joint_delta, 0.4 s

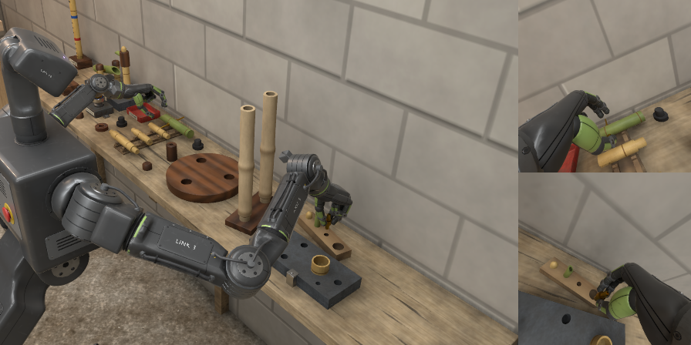R joints 58 48 -42 87 46 -80 33, 604 -344 119, 0 0 -100, 99 -17 0, 9, tips 15 35 124, 24 60 125, 6 58 125, -10 41 57, -21 40 52. L joints 29 48 4 72 79 -51 -23, 606 480 113, 46 -30 -84, -88 -2 -47, 42, tips 16 -18 124, 23 -75 126, 6 -75 125, -10 -40 66, -21 -39 59. Torso joints 344. Base. Camera -299 -1071 971, 57 63 -53, 76 -65 4

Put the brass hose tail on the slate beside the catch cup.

R394650560659516463639491t501513496i498492497m500495498r499501499l500501499 L501499499499499500500501t500500500i500499500m500500500r500500500l501500500 B500500500
